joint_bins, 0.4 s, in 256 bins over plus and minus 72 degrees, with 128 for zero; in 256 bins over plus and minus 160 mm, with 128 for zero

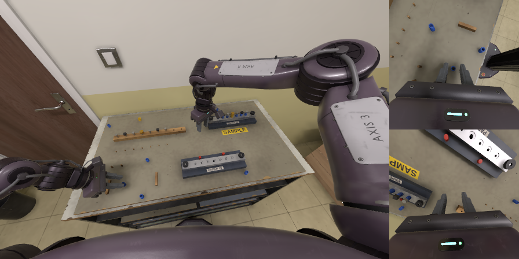R joints 109 10 -118 76 -71 24 112, 549 -50 147, 0 0 -100, -68 73 0, 36. L joints 108 108 -126 127 -58 7 -140, 324 311 66, 20 -46 -87, -92 -40 0, 28. Torso joints 797. Base. Head -2 50. Camera 131 1 624, 64 -2 -76, -3 -100 0

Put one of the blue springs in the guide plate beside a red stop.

128 128 128 128 128 128 128 85 123 127 131 127 131 129 127 65 127 128 128 128 128 128
